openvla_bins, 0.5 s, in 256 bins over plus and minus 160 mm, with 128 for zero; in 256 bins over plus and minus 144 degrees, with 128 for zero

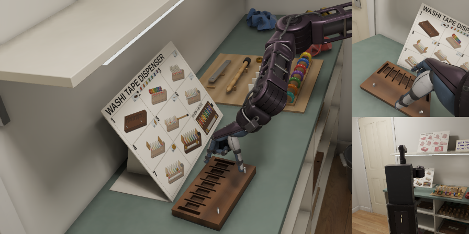R 116 114 1073, -3 96 29, -85 -17 49, 56, tips 13 -8 104, 13 85 105, 5 37 62, -9 34 56, -18 33 50. Base. Camera 785, -14 -84 -53

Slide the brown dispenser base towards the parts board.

133 154 143 128 128 128 180 128 128 128 128 128 128 128 128 128 128 128 128 128 128 128 128 128 128
